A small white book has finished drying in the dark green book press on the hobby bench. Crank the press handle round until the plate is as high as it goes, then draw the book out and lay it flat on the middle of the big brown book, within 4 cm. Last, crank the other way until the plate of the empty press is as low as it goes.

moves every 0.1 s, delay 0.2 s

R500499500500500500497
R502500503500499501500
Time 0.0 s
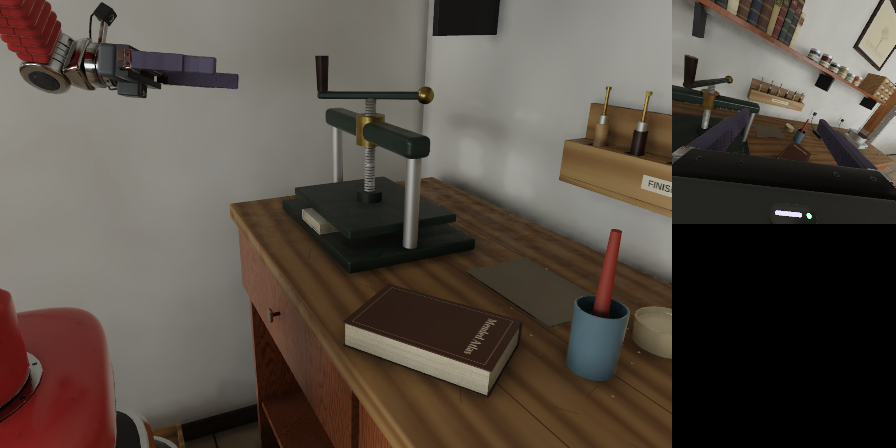C521 R458520466600507495497475403128

R504501508501498502488
R510503517503495504500
R515506528504491507477
R520506537504488509500
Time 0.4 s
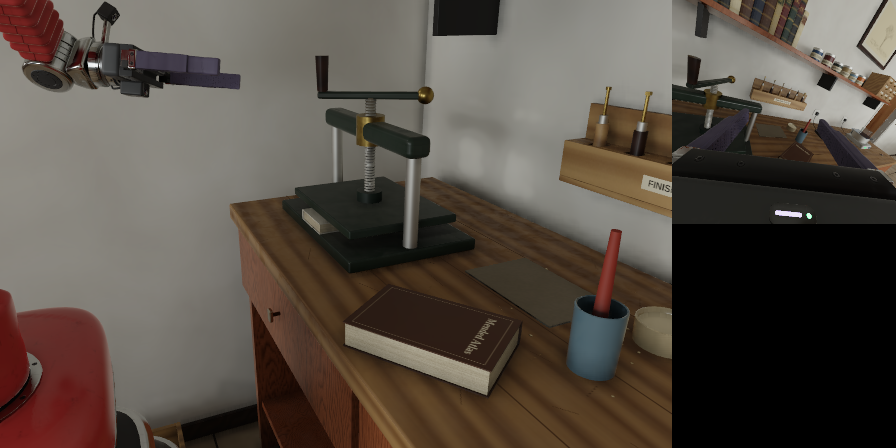C521 R460520468600509497500476403124

R521505544505485509482
R521503547505483509500
R519501547505483509483
R517498547505482509500
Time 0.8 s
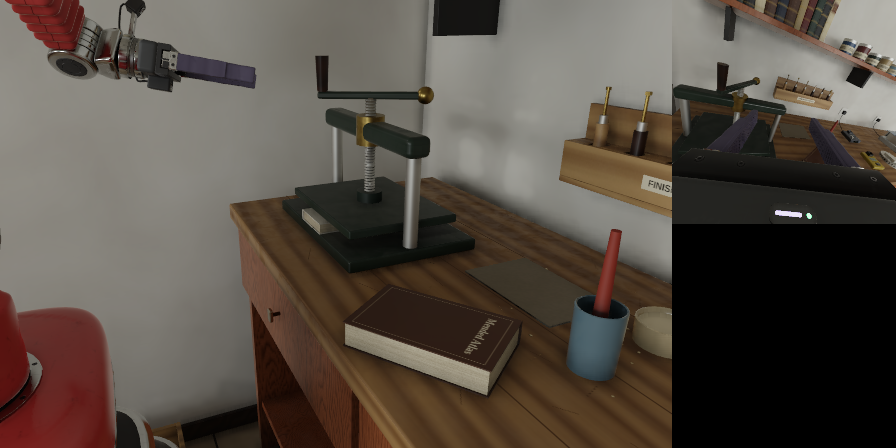C521 R468523484597520515519483403093

R515496547504482508487
R515494546504481507500
R515493545504481507500
R516494542503482506500
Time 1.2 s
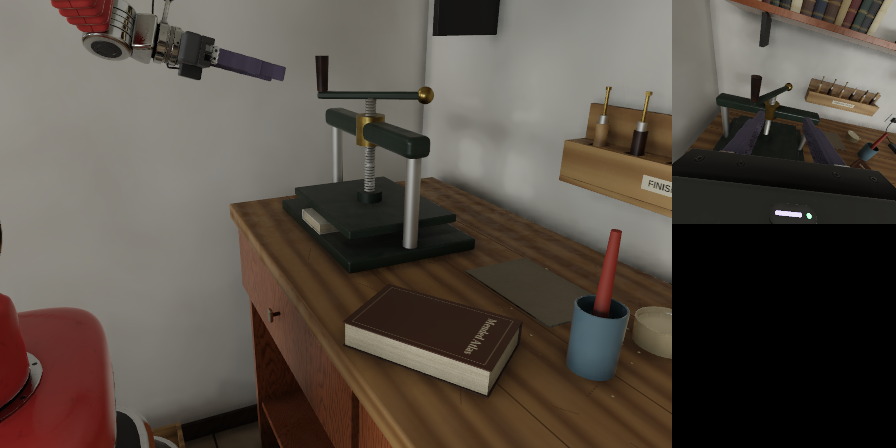C521 R474522503588529538542492410071

R518497540502484505500
R517501531501488503500
R513503520501493502500
R507503510
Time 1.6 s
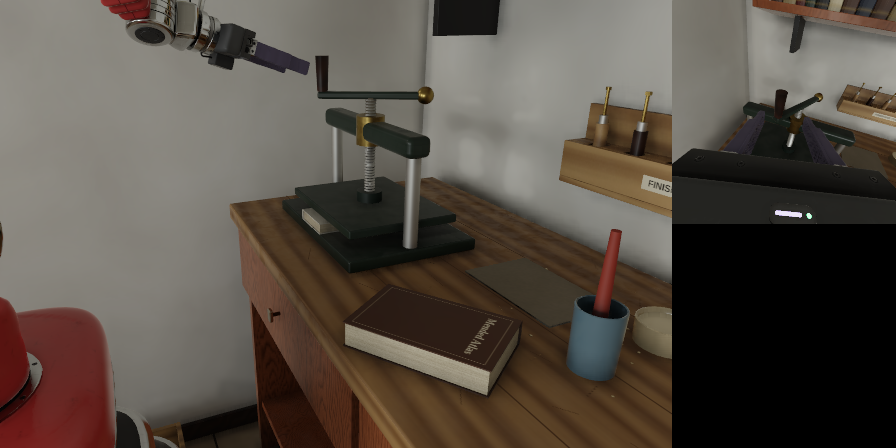C521 R481521520574534558562499421071

R503501504
R501499500500499499500
hold
hold
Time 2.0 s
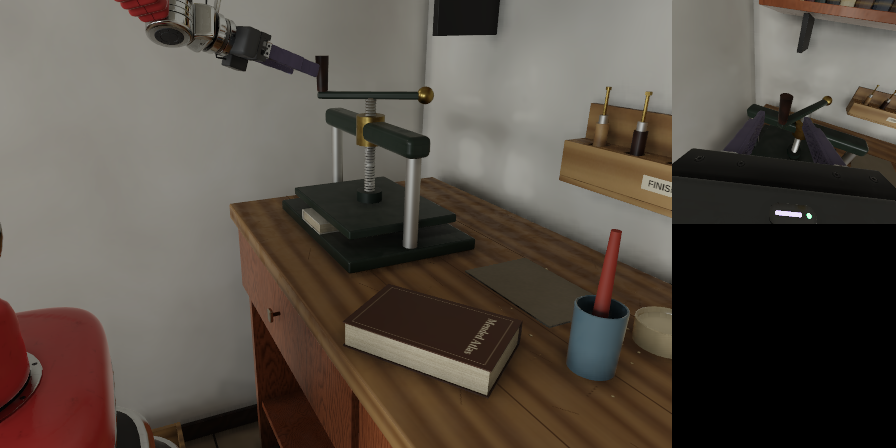C521 R484522524571534561565500424071

hold
hold
hold
R499497500
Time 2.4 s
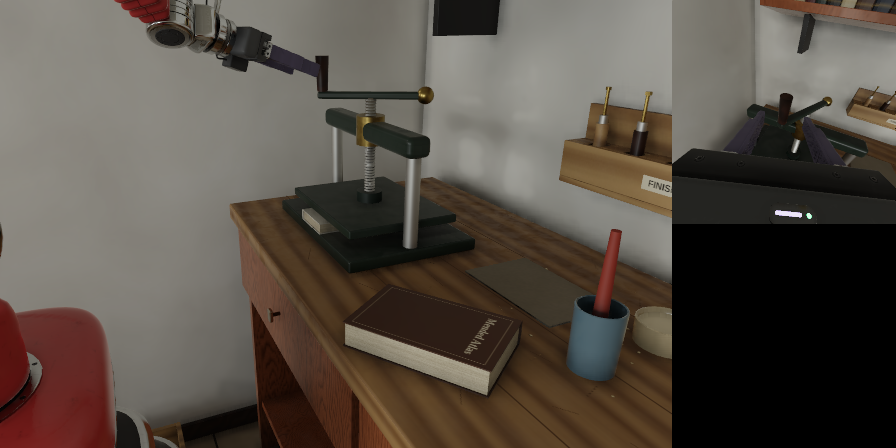C521 R484522524571534561565500424071

hold
hold
hold
R504501504500500500496
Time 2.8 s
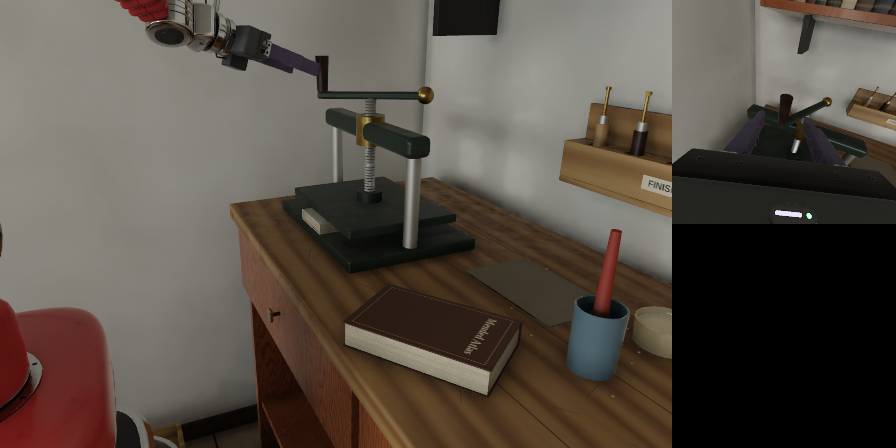C521 R484522524571534562565500424071

R509503508500500500485
R516507514
R521508519500500500473
R525507522
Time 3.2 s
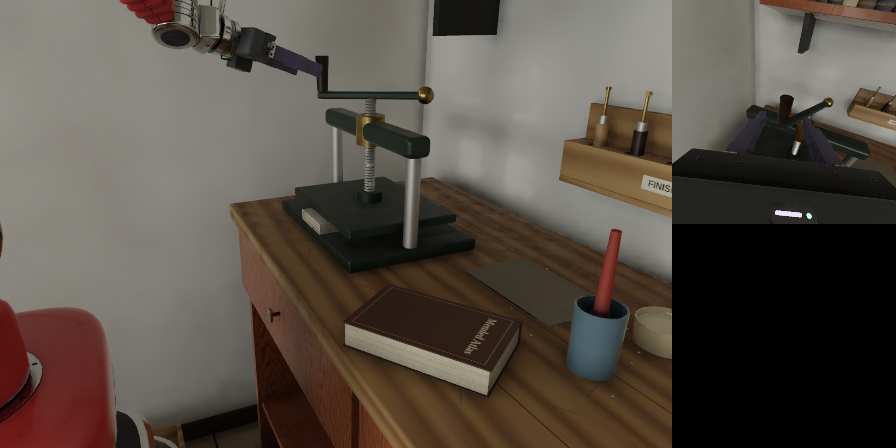C521 R486523526571534561565500424063

R524504520500500500484
R518501516
R513499510
R507498505
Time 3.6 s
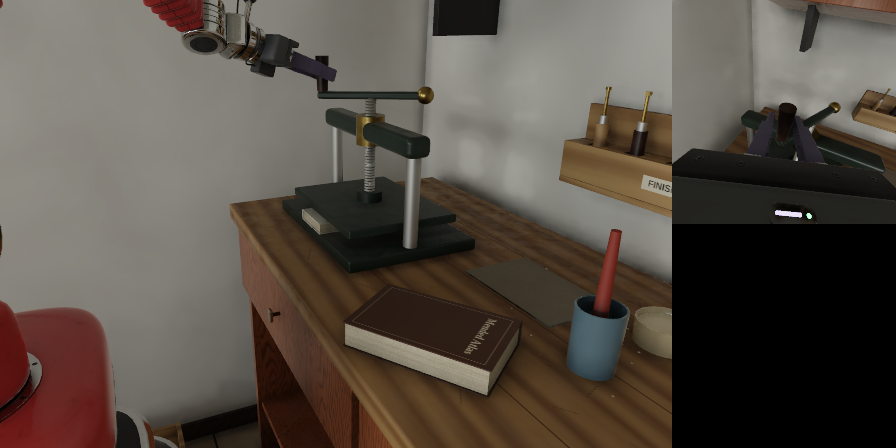C521 R496526535571535561565500424034

hold
hold
R499499500500500500488
hold
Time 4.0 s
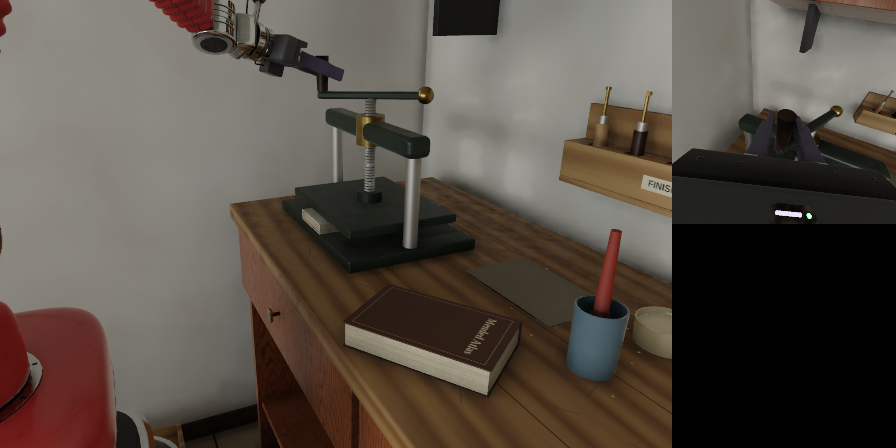C521 R498526537571534561565500424034

hold
hold
hold
hold
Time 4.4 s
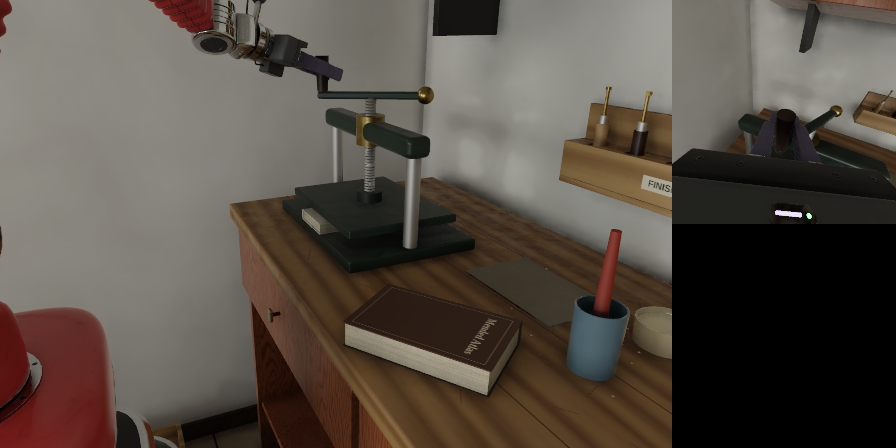C521 R499526537571534561565500424027

hold
hold
R498499494
R498498485500501500500
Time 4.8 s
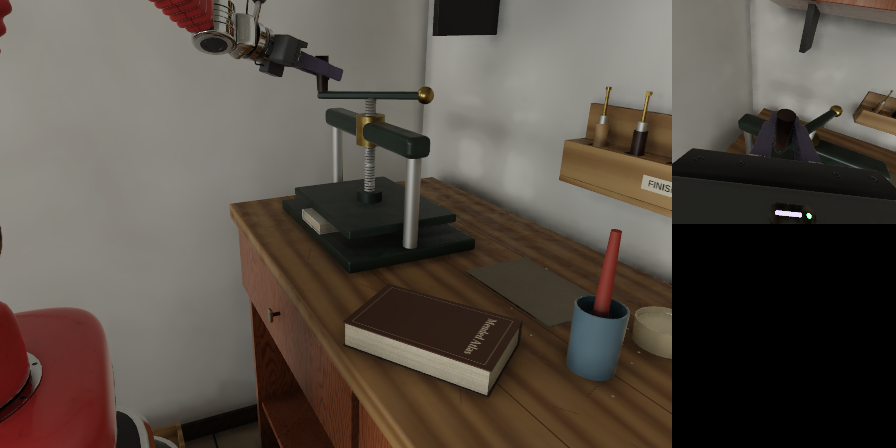C521 R499526537571534561565500424027

R501498468500503500500
R507498456500505500500
R520497448501507500506
R533497448500510500500
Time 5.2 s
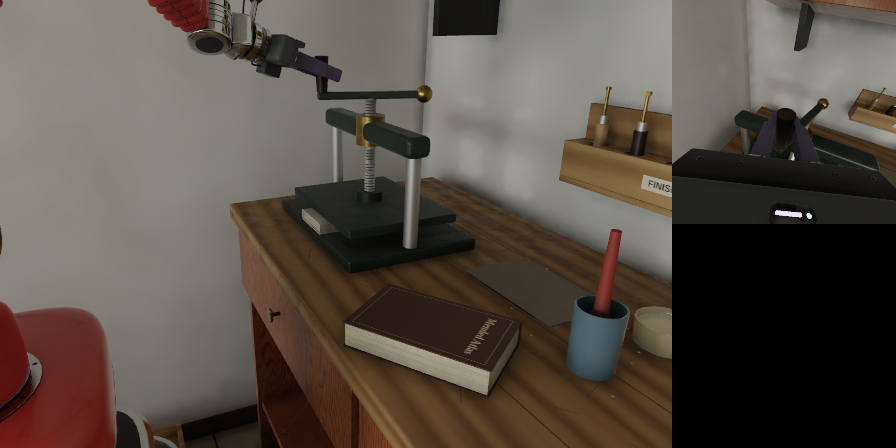C521 R498526529572534560564500423026

R545497456500510500500
R555497468500511500500
R561498481500511500500
R561498495500508500500
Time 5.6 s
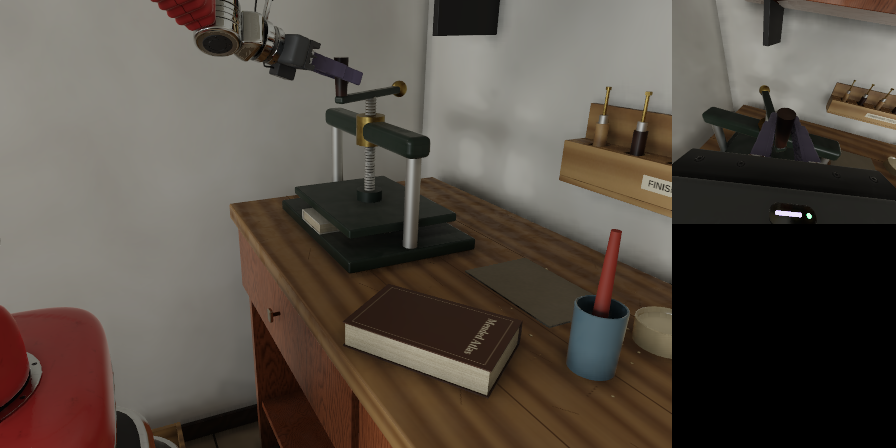C521 R511525511578534553556500417027

R560498509500506500500
R557498521500503500500
R550498533500503499500
R542497542
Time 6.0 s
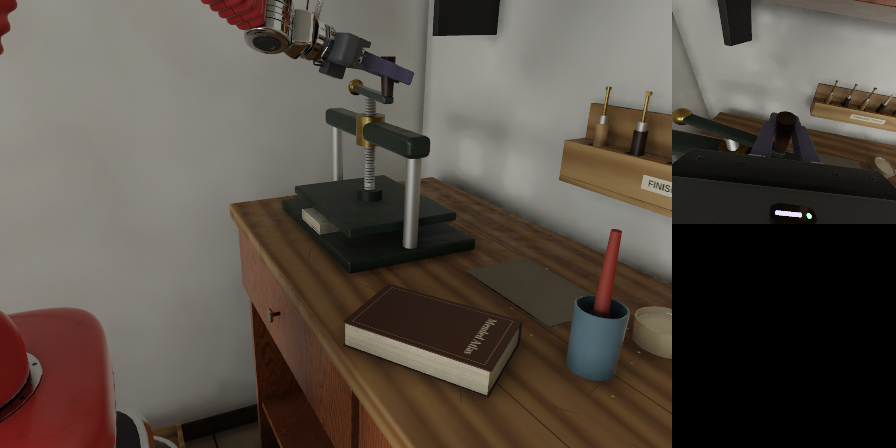C521 R535525511582535545547500412027

R531497551500499499500
R519497557500497499500
R505497562500495499500
R492497563500495499500
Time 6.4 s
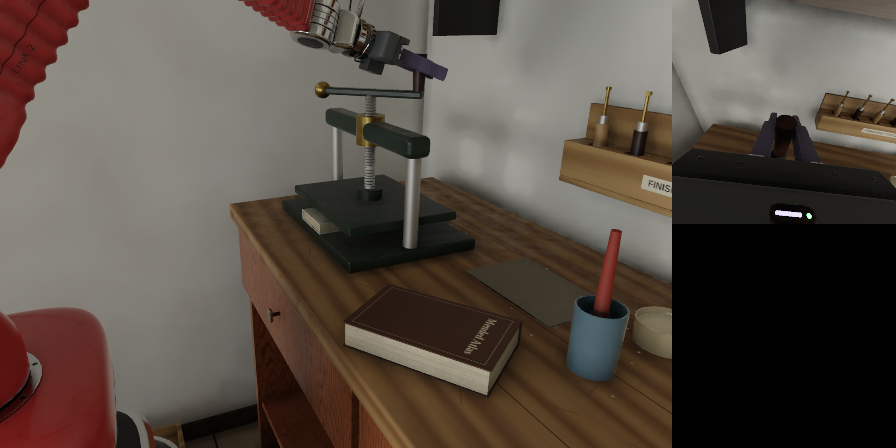C521 R552525527583535544547500412027

R478497558500494499500
R466497553500494499500
R454497543500493499500
R446496533500493499500
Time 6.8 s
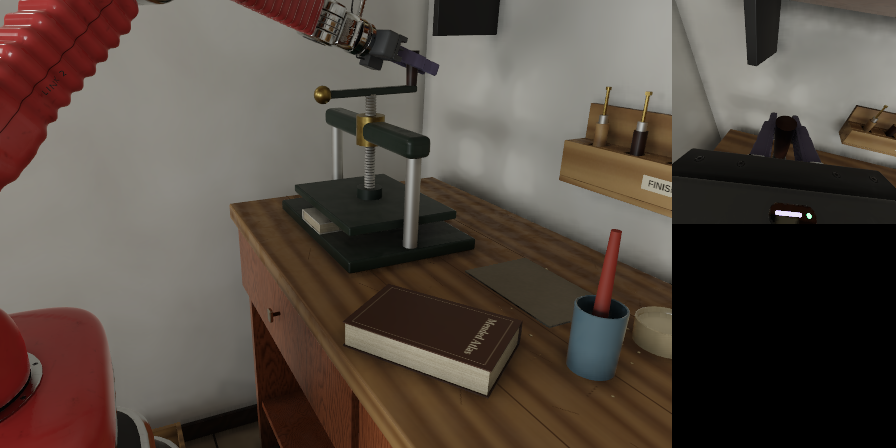C521 R548524550579535551554500416027

R441496519500494500500
R438496507500495500500
R439496492500496500500
R441496480500496500500
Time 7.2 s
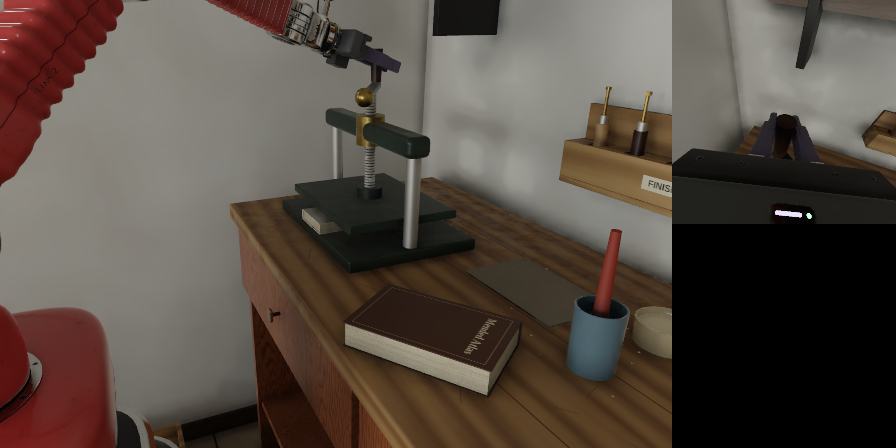C521 R527524561574534558562500422027

R448496468500497500500
R456497459
R466497450
R477497445499502500500
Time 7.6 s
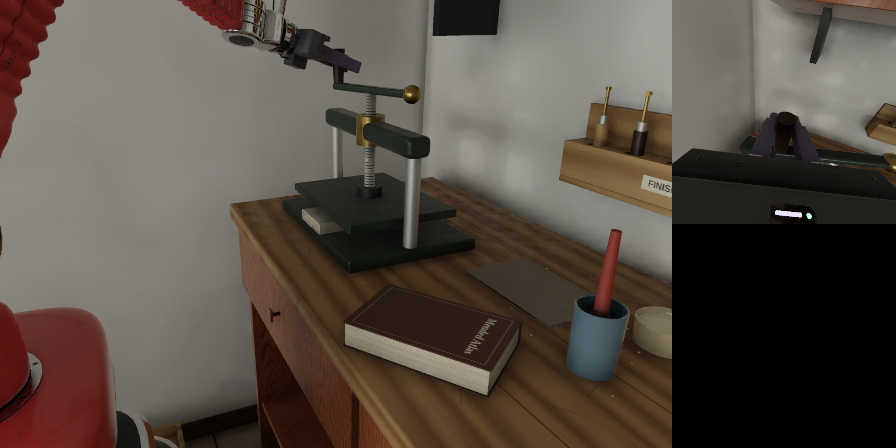C521 R506523552571534562566500425027

R489497441499504500500
R502496440500506500500
R517496441500508500500
R531496446500509501500
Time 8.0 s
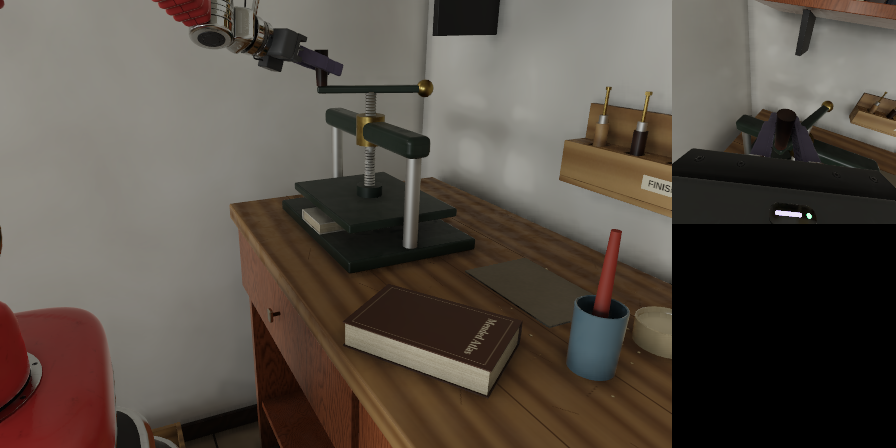C521 R499523531572534560564500423026

R544497457500510501500
R554497467500510500500
R560497481500510500500
R561498494500508500500
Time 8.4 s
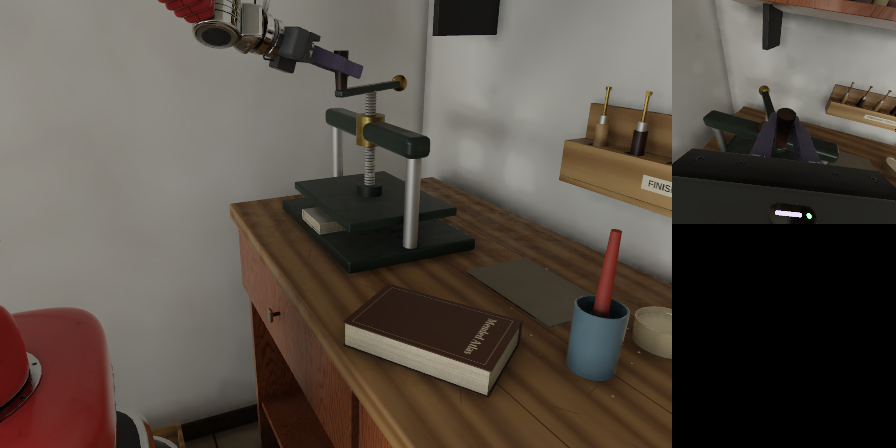C521 R511522512578534553556500417027

R560498507500506500500
R557498519500505499500
R550498532
R542498542
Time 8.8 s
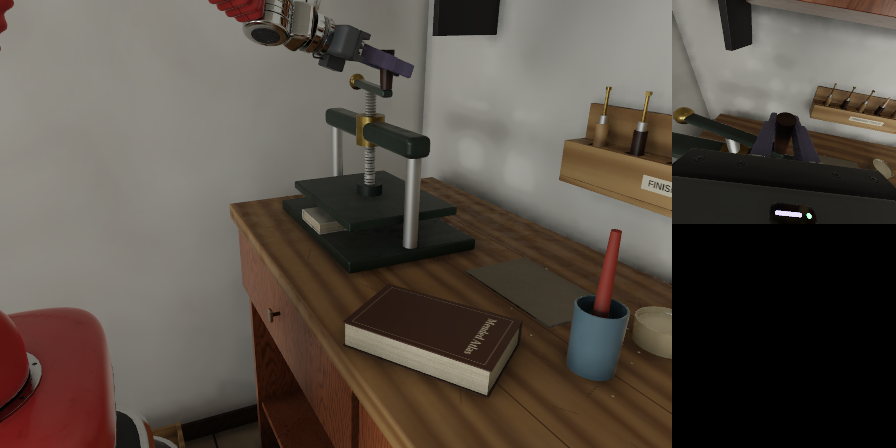C521 R535522511582535545548500412027

R530498551500498500500
R519498558500497499500
R504497562500495499500
R491497563500495499500
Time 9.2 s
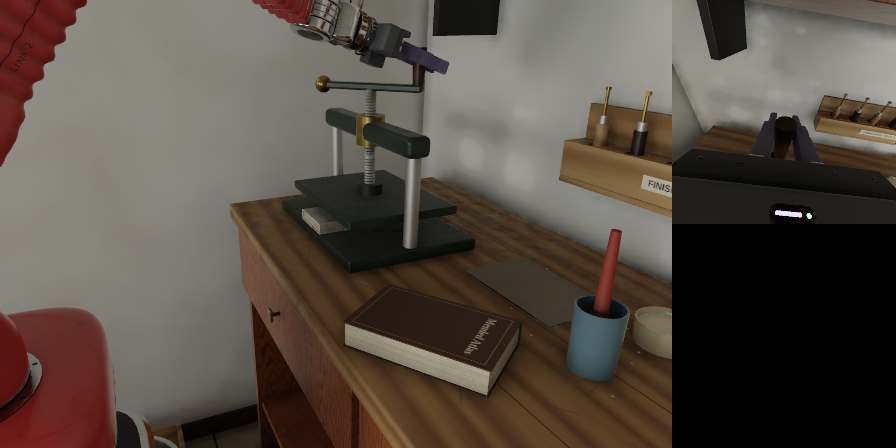C521 R552522527582535544547501412027

R476497560500495499500
R465497555500494498500
R452496544500493498500
R446496533500493499500
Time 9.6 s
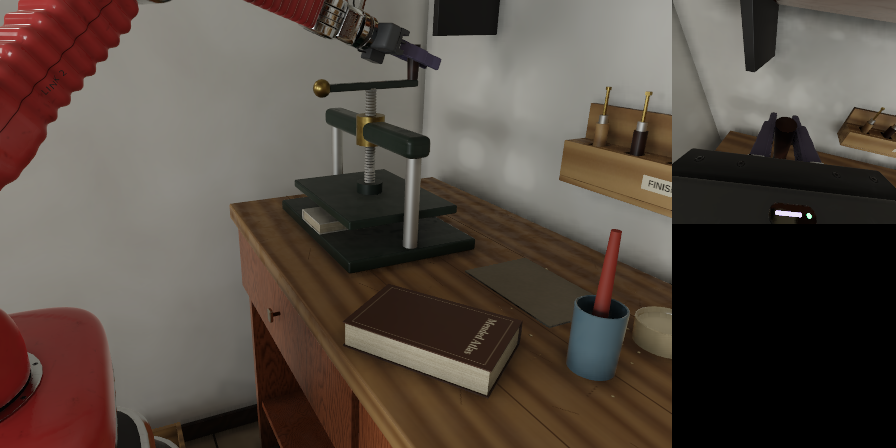C521 R548522550579535550554501416027

R440496519500494500500
R437496507500494500500
R438496492500495500500
R441496480500496500500
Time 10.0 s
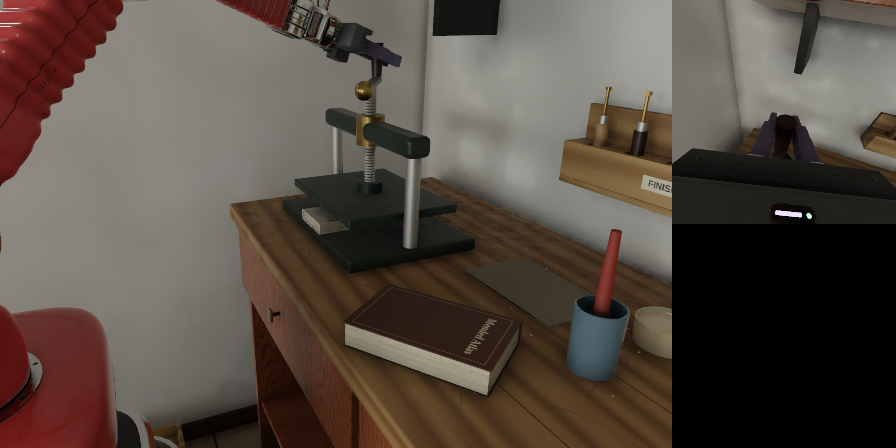C521 R528521562574534558562500421027

R448496469500497500500
R456496460499498500500
R466496451
R475496445500502500500
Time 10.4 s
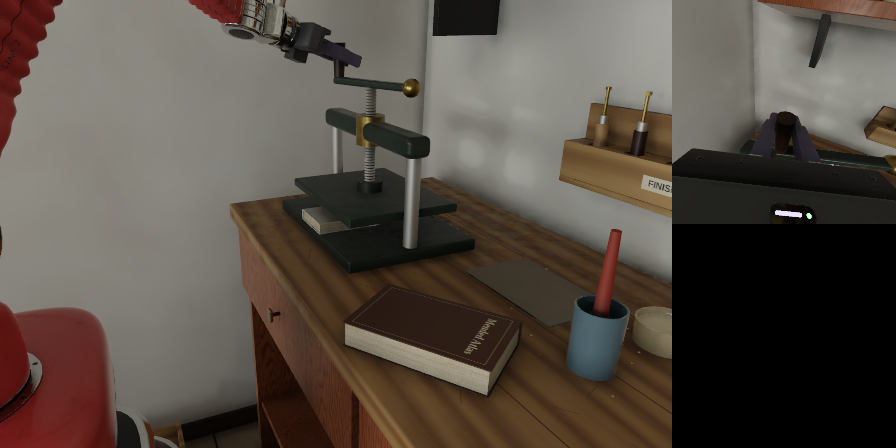C521 R506521553570534563566500425027

R487496444500504500500
R496497448500504500500
R502497459500505500500
R504497473
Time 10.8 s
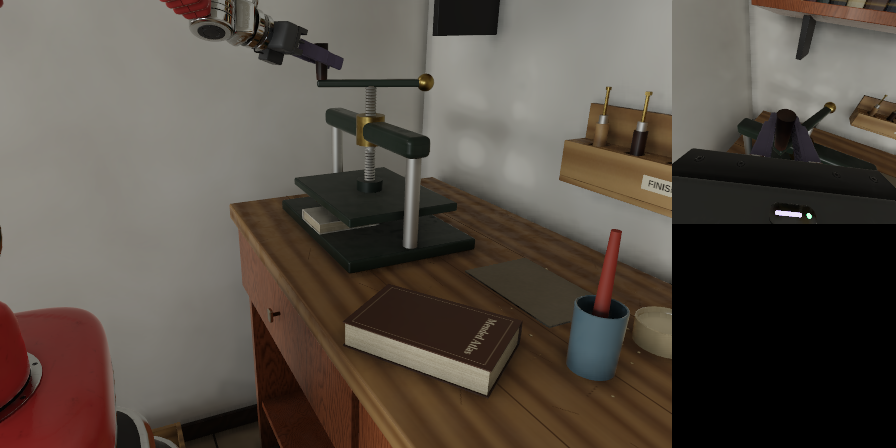C521 R499520532572534561565500424026

R503497487
R501497494500501500500
hold
hold
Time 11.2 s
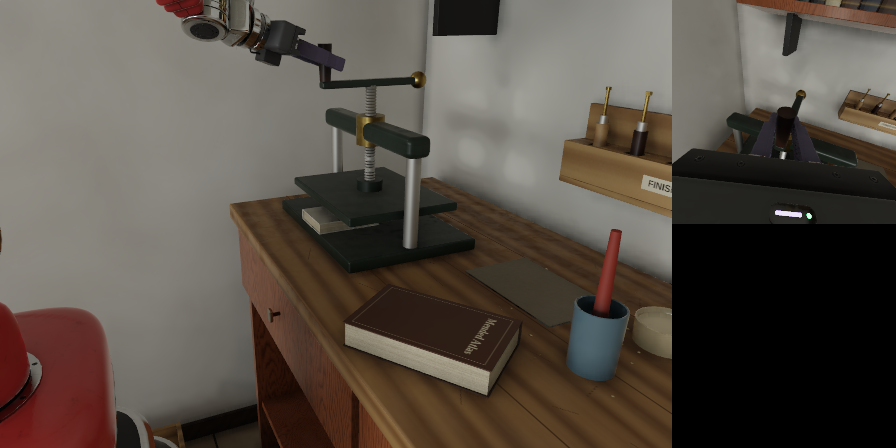C521 R500520523573534559562500422026

R503497492500501500500
R508497485500503500500
R519497474501505500500
R532496467501508500500
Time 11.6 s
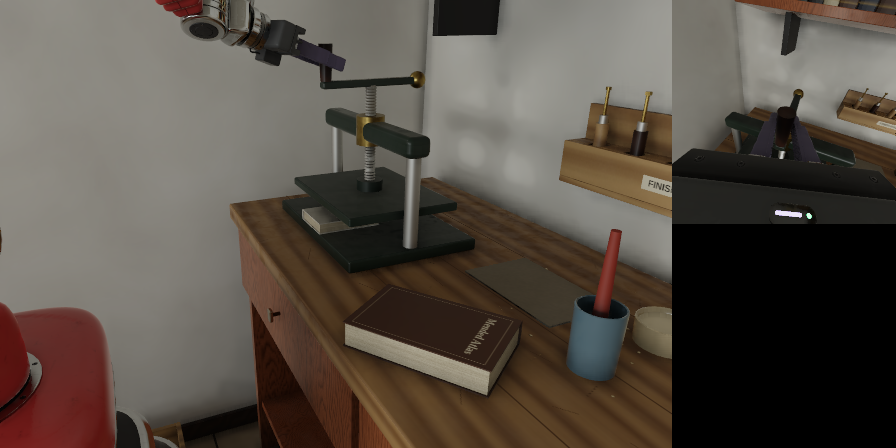C521 R501520522574535558562499421026

R547496468500509500500
R556497475500509500500
R561497487500509500500
R561497499500508500500
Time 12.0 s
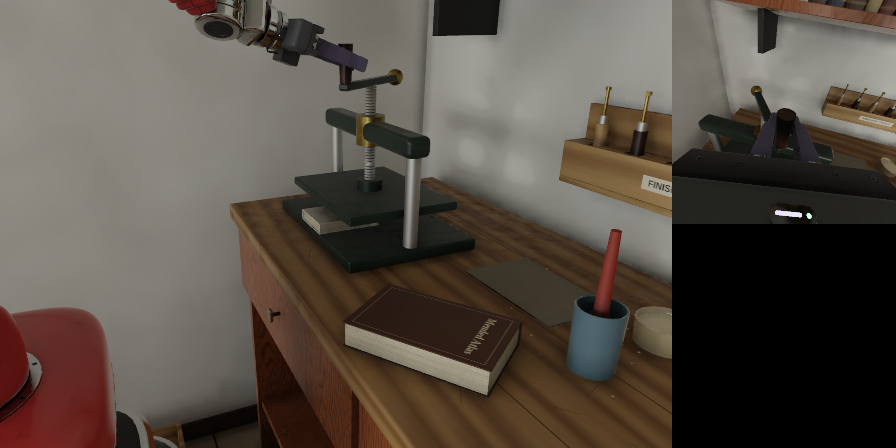C521 R514519511579534551554500416026

R559498512500506500500
R554498524500504499500
R546498536
R538498546500500500500
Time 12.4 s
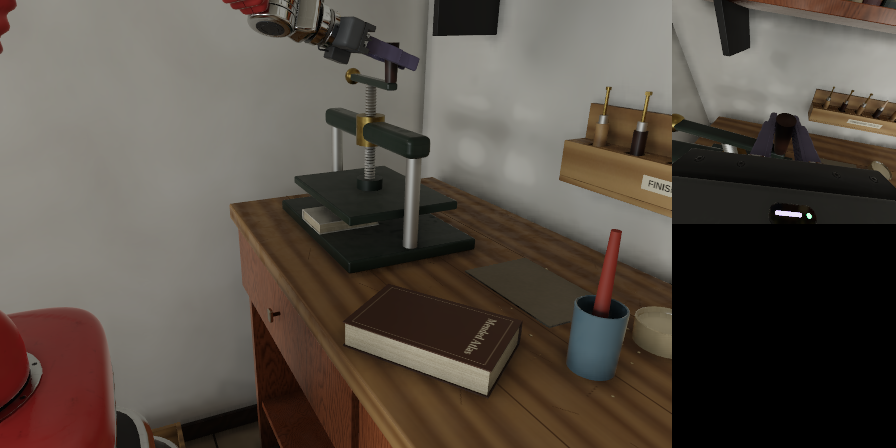C521 R538519512583535544547500412027

R526498554500498500500
R514497559500496499500
R498497562500495498500
R486497562500495498500
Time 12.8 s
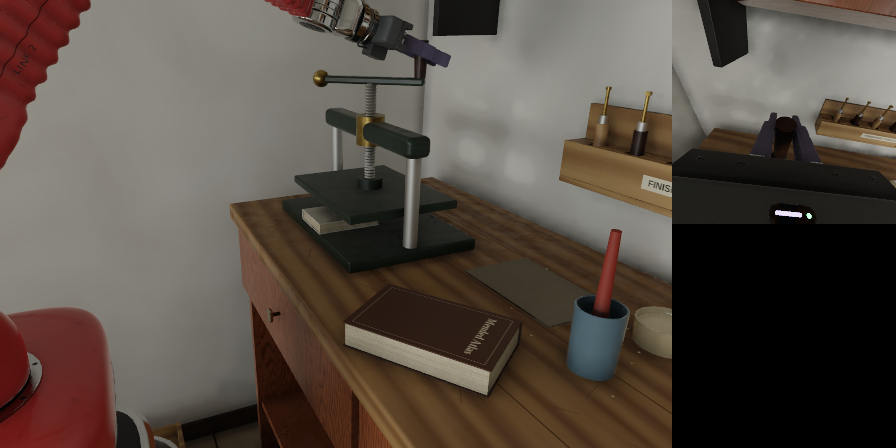C521 R553519529582535545548501412027

R471497558500494499500
R462497550500493499500
R451497539500493499500
R443496528500494499500
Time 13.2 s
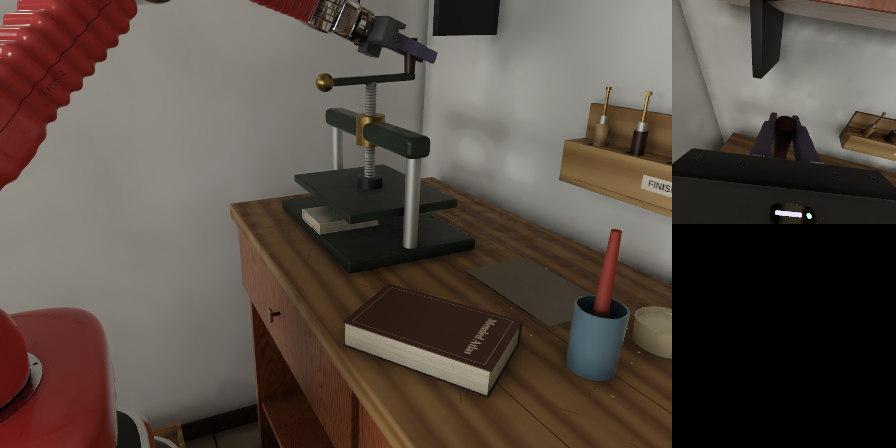C521 R547518552578535552555500416027

R439496514500494500500
R438496502500494500500
R441496487500495500500
R444497476500497500500
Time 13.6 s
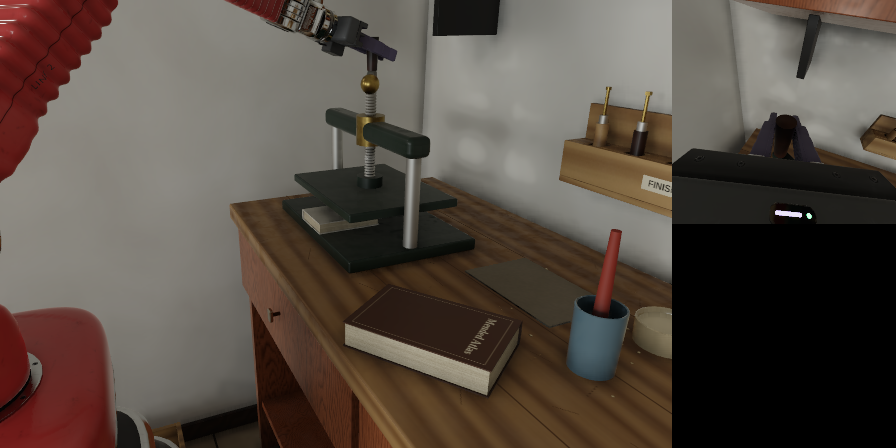C521 R525518561573534559563500422027

R451497464499498500500
R459497456
R470497448499501500500
R480496443500503500500
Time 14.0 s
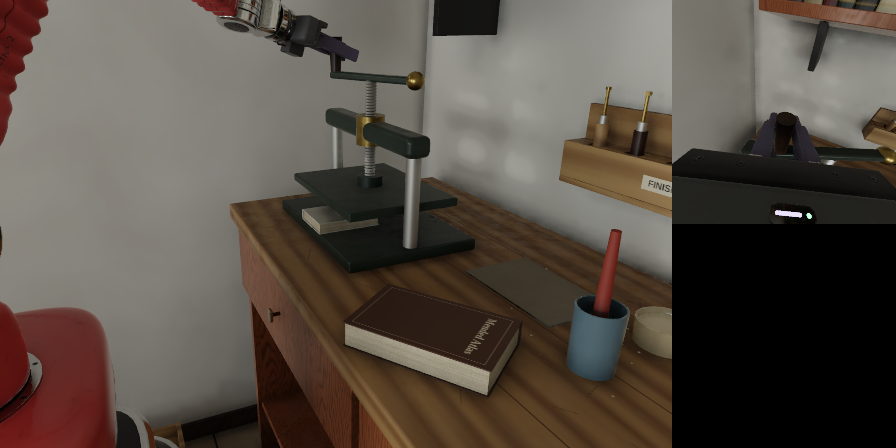C521 R505517551570534563567500425026

R492496440500504500500
R505496440500507500500
R521496443500509500500
R534497448500510500500
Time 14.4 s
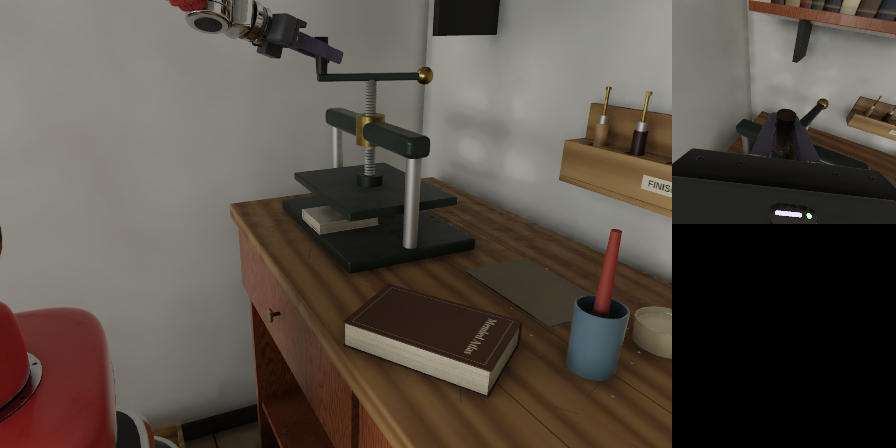C521 R499517529572534561564500424026

R548497458500511500500
R557497470500511500500
R561498485500509500500
R562498497500508500500
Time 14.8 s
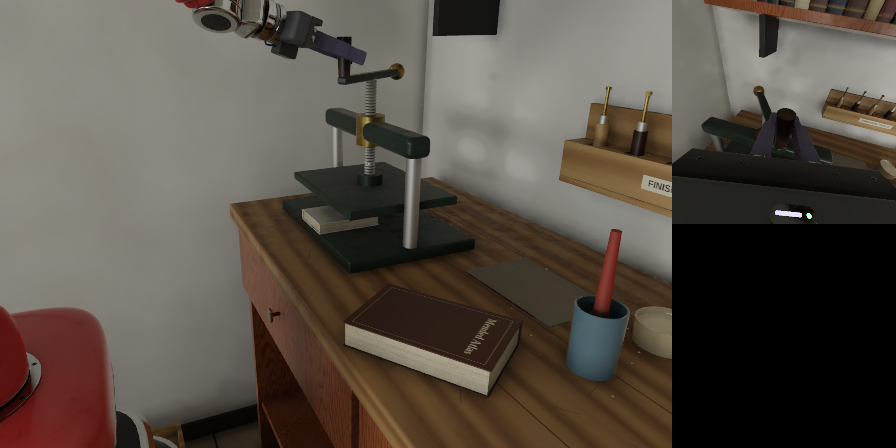C521 R513516511579534552555500416026

R559498511500506500500
R556498522500505500500
R548498535
R539498545
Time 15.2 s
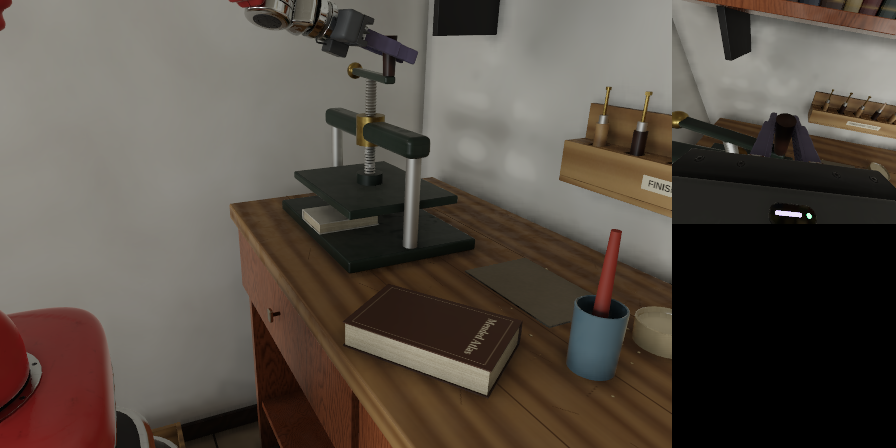C521 R537516511583534544547500412027

R528498554499499499500
R515497560499497499500
R499497563500496498500
R486497563500495498500
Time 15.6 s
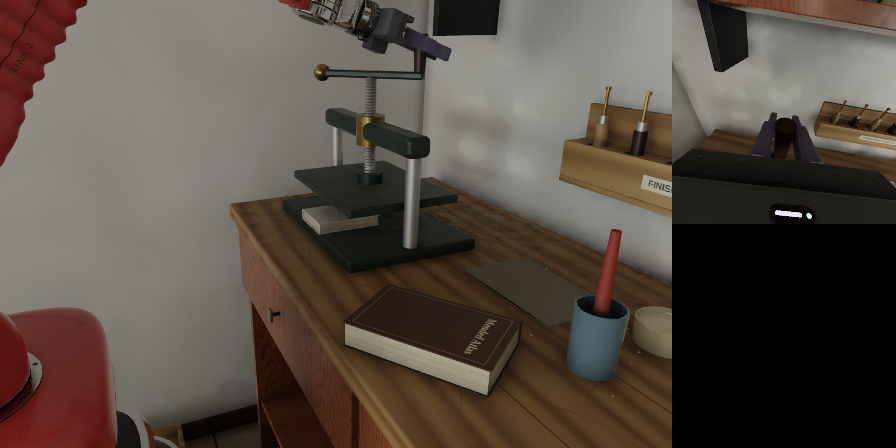C521 R553516528582535545548501412027

R472497558500493499500
R462497551500494499500
R451496541500493499500
R445496529500493499500
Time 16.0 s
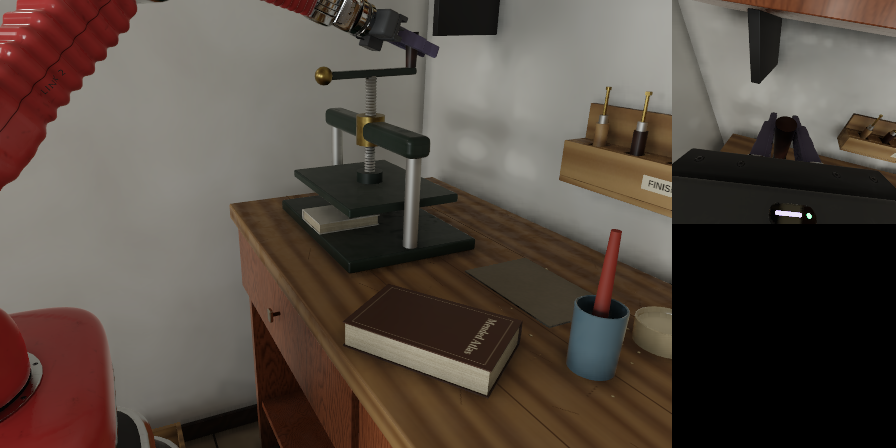C521 R547515552578535551555501416027

R441496515500494499500
R438496503500495500500
R440497488500496500500
R444497477500496500500
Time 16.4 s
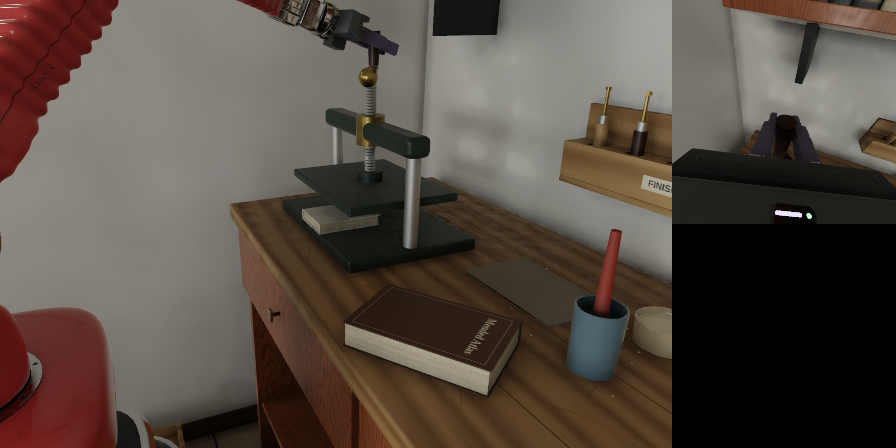C521 R526515562573534559563500422027

R451497465
R458497457
R468497449
R478497444499502500500
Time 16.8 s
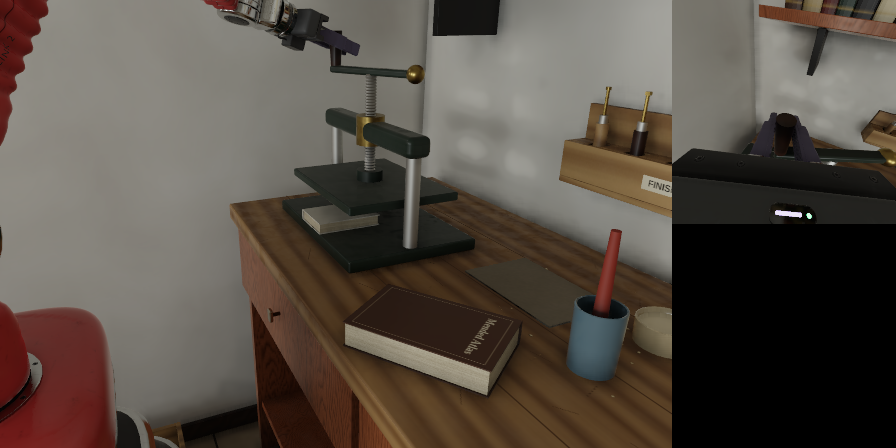C521 R505514551570534562566500425027

R490496441499505500500
R502496440499507500500
R517496442500508500500
R532496446500510500500
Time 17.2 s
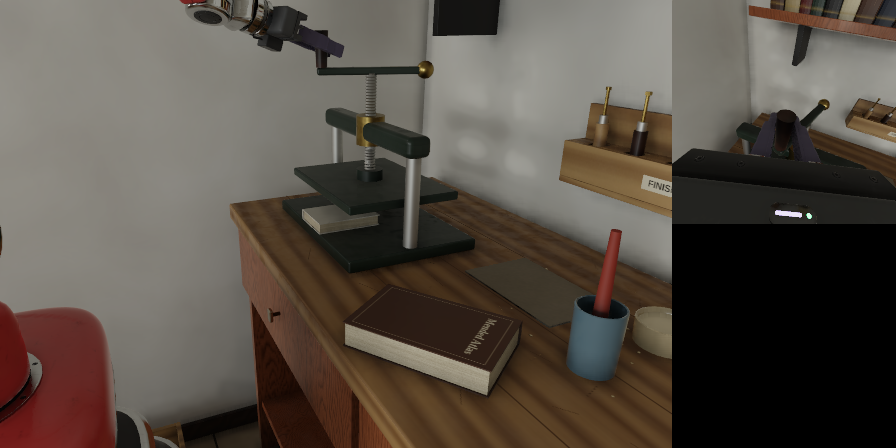C521 R499514530572534560564500423027

R546496457500511500500
R555497469500511500500
R558497482500510500500
R555497493500508500500
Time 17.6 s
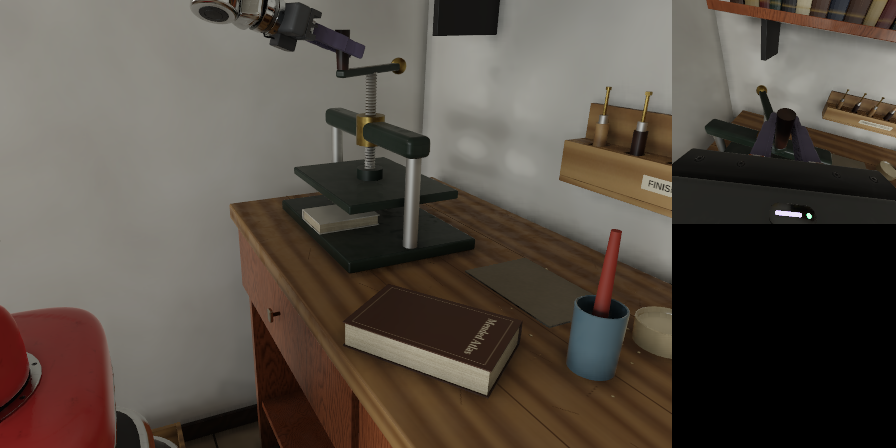C521 R512513511578535552556500417027

R544498501500505500500
R533498505
R525498506500503499500
R521498507
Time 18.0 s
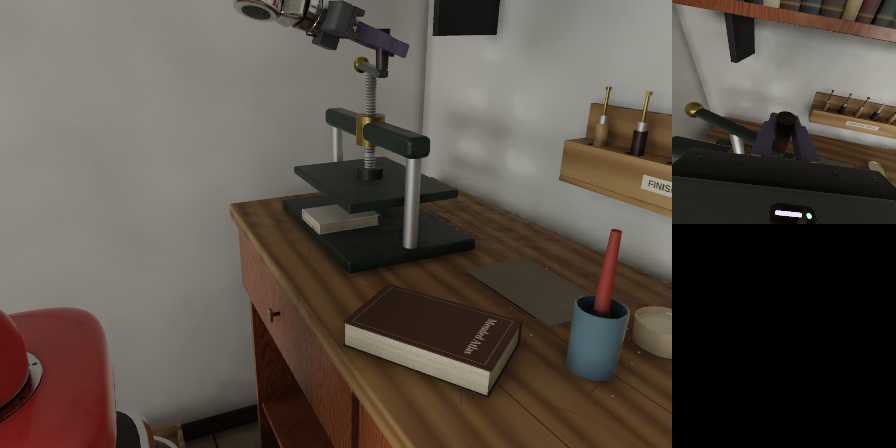C521 R531513509582535545548500412027

R518499508500501500500
R515499507
R510499505
hold
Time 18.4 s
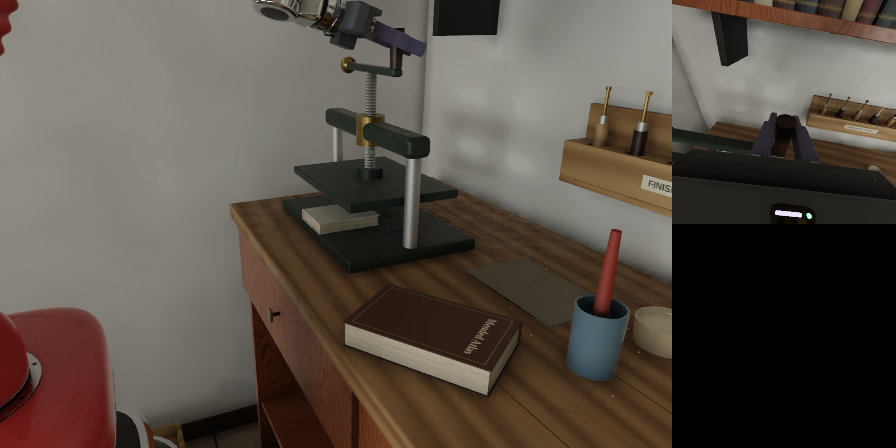C521 R538513512583534544546500411027

R506500502
hold
R504500502500501501511
R501499501
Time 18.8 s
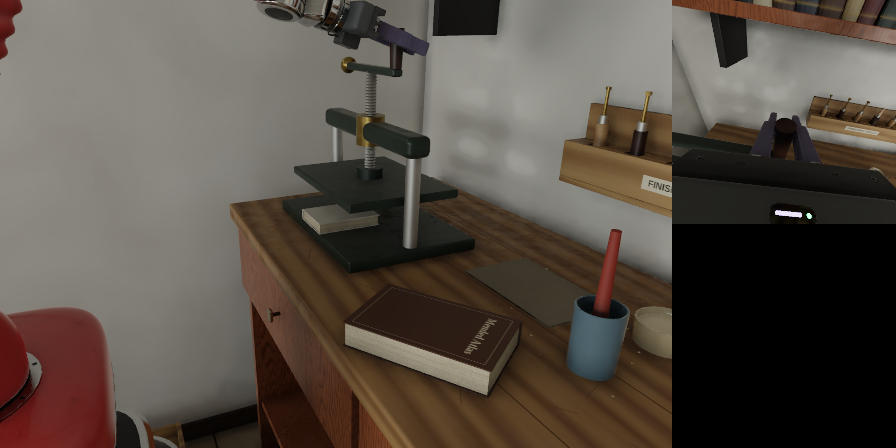C521 R539513512583533544546500411027

R499498501499500501519
R498498501
R499499499
R499499499500500500500
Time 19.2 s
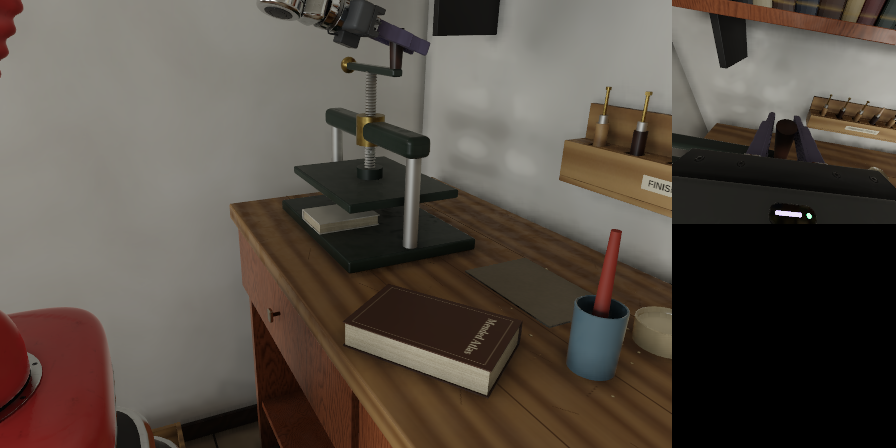C521 R539512513583534543546500411038

R499499499500500500506
R494499497
R488498493500500500517
R475496487
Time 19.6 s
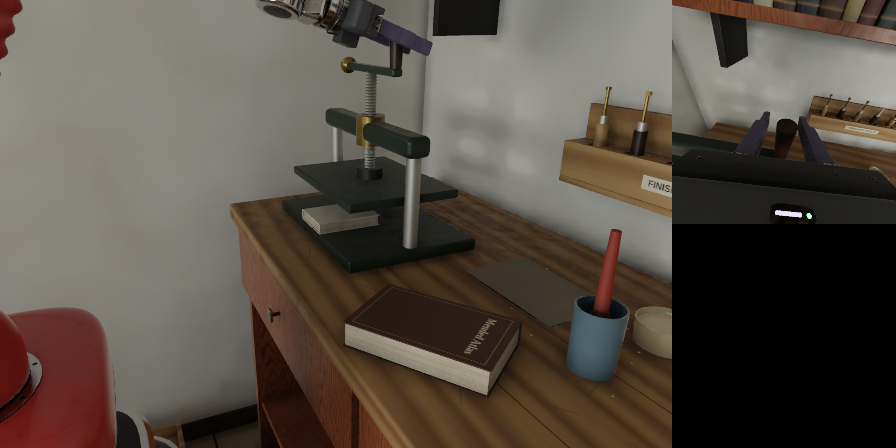C521 R539512513583534543546500411052

R465495482500500500529
R455497479
R452502479499501502523
R451513483498501505500
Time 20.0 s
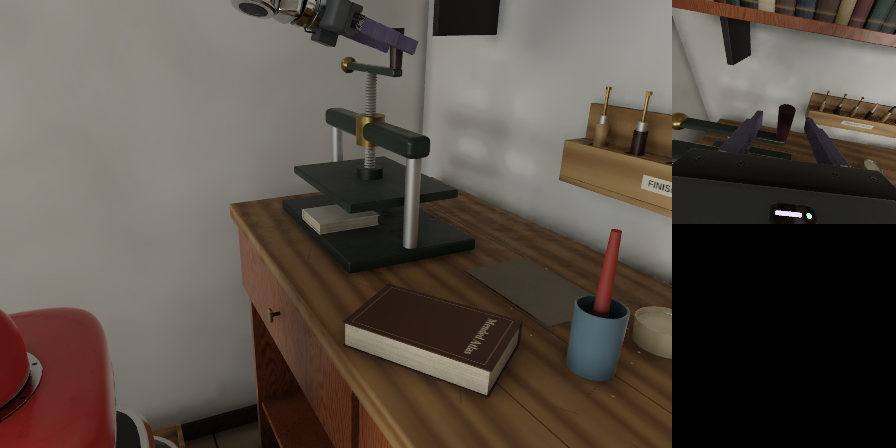C521 R528511507583534544546500411083

R453526489496501507512
R456537494495501509500
R458541497495501510505
R459543499495501511500
